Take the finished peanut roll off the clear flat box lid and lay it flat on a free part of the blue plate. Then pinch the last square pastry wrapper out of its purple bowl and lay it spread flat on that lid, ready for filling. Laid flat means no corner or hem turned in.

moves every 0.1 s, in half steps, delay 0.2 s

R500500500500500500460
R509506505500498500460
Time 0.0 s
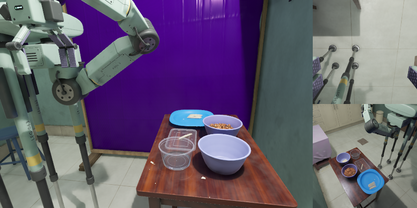C517 R440507350500600500480500402120e490487412

R522516518500494500460
R542528534500490500460
R558540546500486500460e522536573
R570548554500482500460e513528603
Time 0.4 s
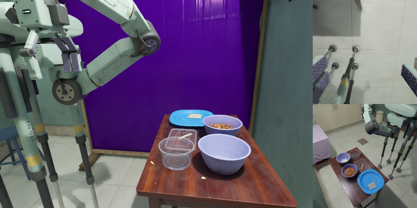C517 R446511354500600500485500401093e492490418

R577552558500480500460e504526616
R578550560500480500460e491518621
R578552560500480500460e485522612
R577550561501480499500e475516608
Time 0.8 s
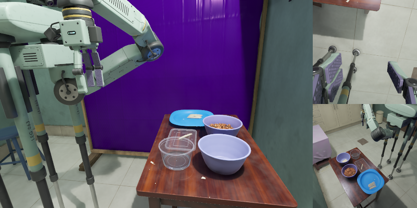C517 R460521365500600499497499400061e494496440

R576550560501480499500e471518599
R576552560500480500500e461512598
R577552561500480500500e463520586
R576550560501480499500e460512575
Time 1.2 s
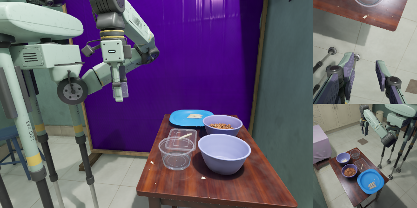C517 R478533379499600499514500401030e488500462

R577552558501480499500e460510566
R577552558501480499500e465518558
R577552558500480500500e475534550
R577550558500480500500e469516545
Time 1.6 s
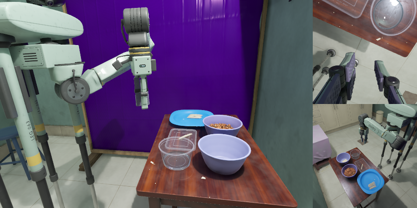C517 R492543390499600500526500403030e480504477

R578552560500480497500e465502541
R576552560500482497500e471508533
R575552557501482499500
R575550557501480499500
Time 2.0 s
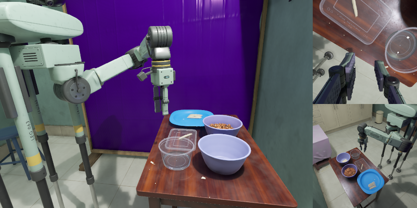C517 R507553402499600500539500408030e474507485

R573548554500480497500
R560540545500484497500
R542530531501490499500
R523516516501494499500
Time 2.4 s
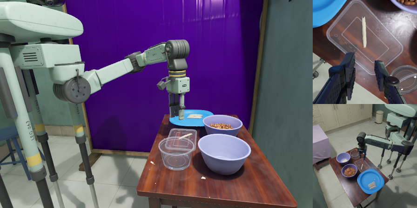C517 R522563414500600500551500414030e473514489

R510506507
hold
hold
hold
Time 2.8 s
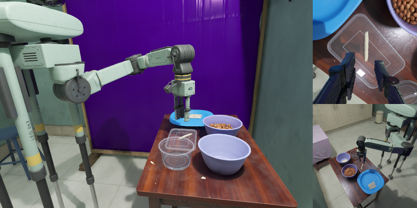C517 R525566416500600500553500415030e473515489

hold
R503518500500500500489
R507538501500502500500e503512500
R510562501e504524501
R511574502e504536504
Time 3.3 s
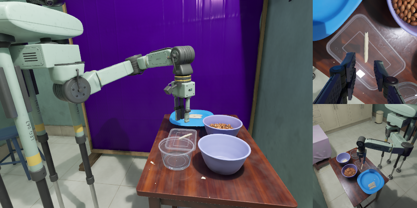C517 R526571416500600500552500415019e473516489

R507566501e504532501
R504552501
R500534500
R500526500
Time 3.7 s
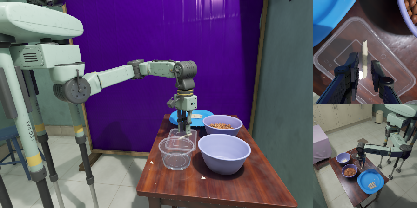C517 R527583416500600500552500415019e474523489

R500514500
hold
hold
R500500500500500500490
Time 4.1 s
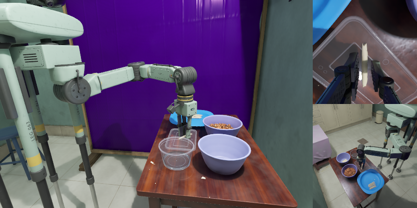C517 R527586416500600500552500415019e474525489

hold
hold
hold
hold
hold
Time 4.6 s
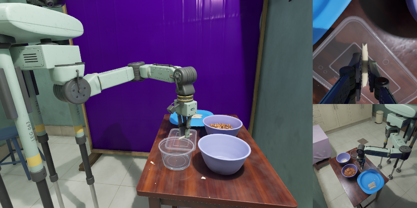C517 R527586416500600500552500415008e474525489

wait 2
R502484504
R503464508
R511446527
R518442545
R528458567e472478521
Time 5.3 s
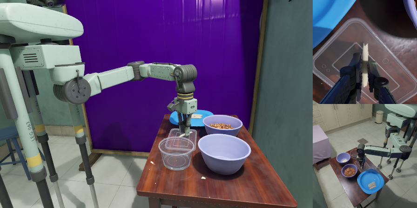C517 R528580419500600500552500415008e473522490

R534478584e471486522
R538494594
R540502595
R537510584
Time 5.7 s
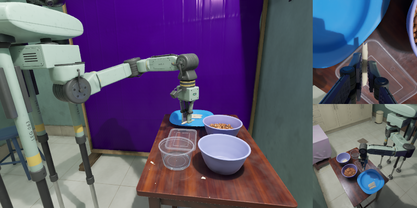C517 R535574435500600500552500415008e467520494

R531516575e486510512
R523520557e489508509
R515518536e496508504
R506514514e499504501
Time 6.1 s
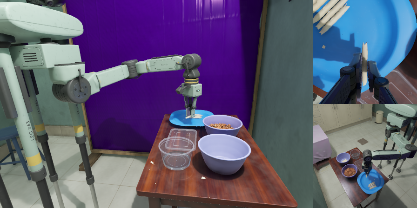C517 R541576449500600500552500415008e464522497

hold
hold
hold
hold
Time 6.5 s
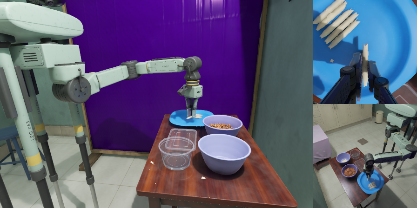C517 R542578452500600500552500415008e464523497

R500512500
R500524500
R500530500
R500526500
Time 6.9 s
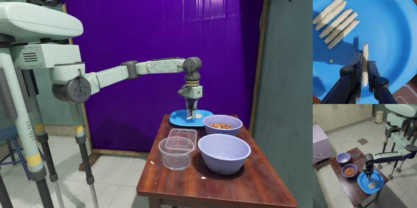C517 R542581452500600500552500415008e464524498

R500520500
R500516500500500500510
R500510500
hold
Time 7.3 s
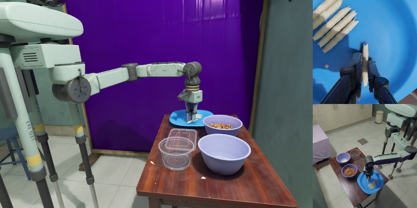C517 R542585452500600500552500415009e464527498

hold
hold
hold
R500480500
R500456497
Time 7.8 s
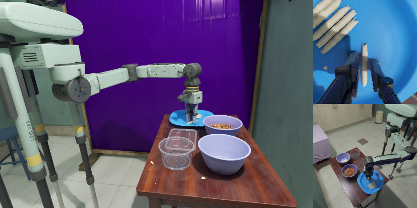C517 R542586452500600500552500415018e464527498

R501430487e504462493
R502416474500502500500e511452485
R506410453500506500500e525452474
R503422435500508500500e530458468
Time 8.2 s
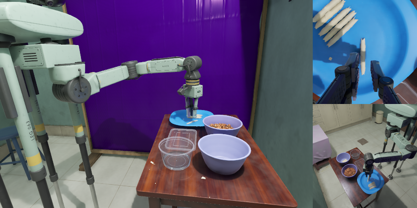C517 R542573450500600500552500414018e465520496

R504446411500514500500e541468459
R504474397500520500500e549484453
R506492385499524501500e558496444
R506500385499524501500e555496442
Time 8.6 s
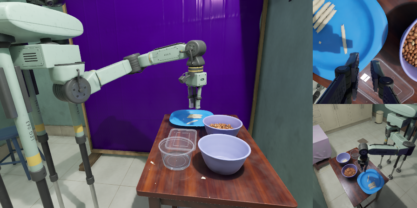C517 R543561430500600500541500409018e473514488

R505500387500524500500e553496437
R503500388500524500500e550498435
R505502384500524500500e549502430
R505504387499524499500e546502428
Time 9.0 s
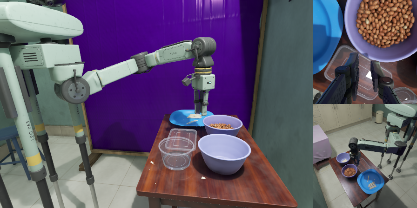C517 R544560409500600500527501404018e484513475

R506502388499524499500e543500422
R506500388499524499500e540500417
R505500387500524500500e537500411
R504502399500522500500e528502420
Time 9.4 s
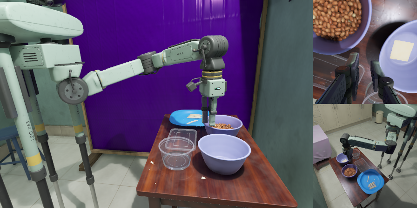C517 R545561385500600500509500400018e494513458

R503502421499516499500e519502439
R501502449499510499500
R502500474
hold
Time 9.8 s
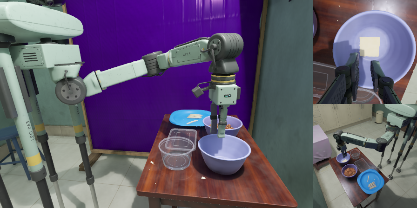C517 R546561368500600500497500400018e499513444

hold
hold
R500500500
R500502500
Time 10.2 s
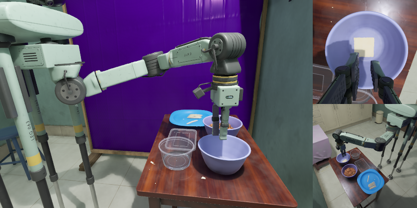C517 R546561367500600500497500400018e499513443

R500514500
R501530501
R502552504
R502568504e504530507
R501576501e502530510
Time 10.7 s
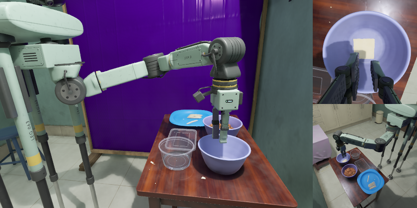C517 R546567367500600500497500400018e499517444

R500570500
R500552500
R500534500
R500518500
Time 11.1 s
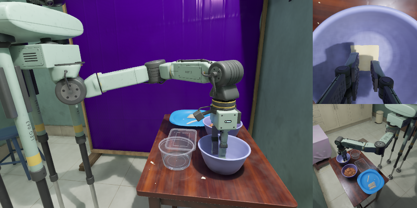C517 R546581367500600500497500400018e500523445

hold
hold
hold
R500504500
R500510500
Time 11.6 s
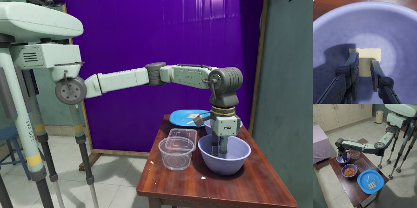C517 R546583367500600500497500400018e500524445

R500512500
R500508500
R500506500
R500504500500500500482
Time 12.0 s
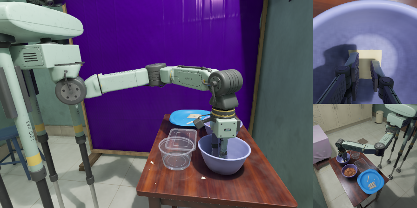C517 R546585368500600500497500400018e500525445

R500506500
hold
hold
hold
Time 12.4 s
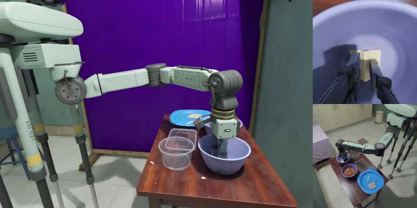C517 R546586368500600500497500400006e500526445

hold
hold
hold
R500484500
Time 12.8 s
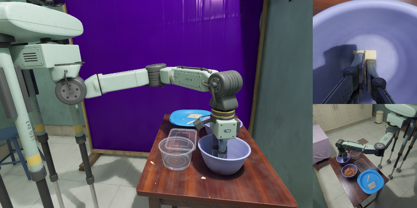C517 R546586368500600500497500400002e500526445

R500462500
R500432500e498462493
R497414503e494452497
R491406516500502500500e489450512
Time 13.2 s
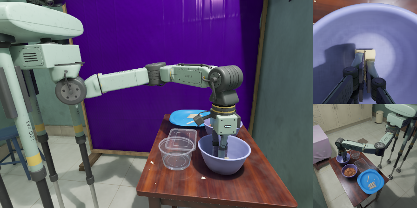C517 R546579368500600500497500400002e500522445

R481414537500506500500
R468442563501510501500
R456472582501512501500
R452490595501512501500e458496598
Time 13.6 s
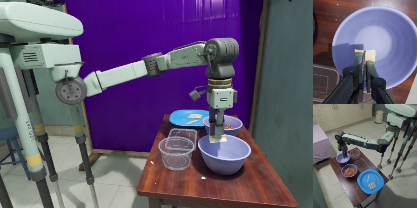C517 R543562374501600500493500400002e497514451

R452498595500514503500e454500594
R451502594500514503500e449502589
R451506596501514501500
R451518594501514501500
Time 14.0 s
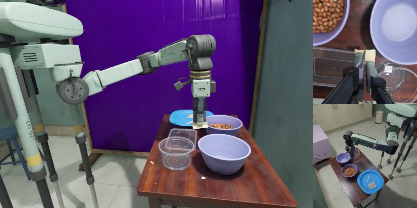C517 R531560396501600500483500402002e487513471

R456536585500514503500
R468562560500510503500
R481576537501506501500e474536533
R491568516
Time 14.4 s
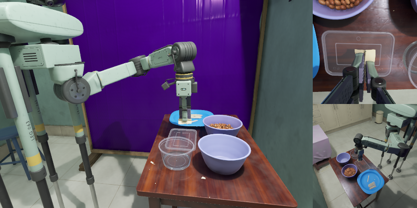C517 R524567411500600500475500403002e476519486

R496546507
R499522501
R500508500
hold
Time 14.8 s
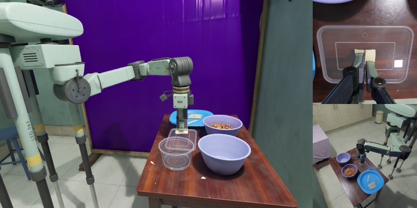C517 R523578413500600500474500403002e474524489

hold
R500516500
R500532500
R500536500
R500528500
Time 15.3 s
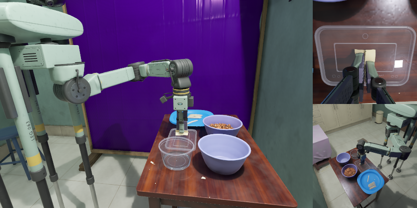C517 R523582413500600501474501403002e475526489

R500522500
R500520500500500500523
R500514500
hold
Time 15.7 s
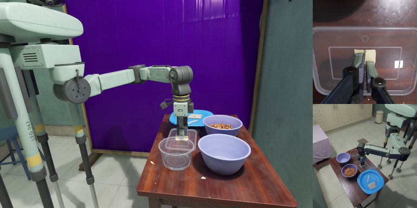C517 R523586413500600500474500403003e475529489

hold
hold
hold
hold
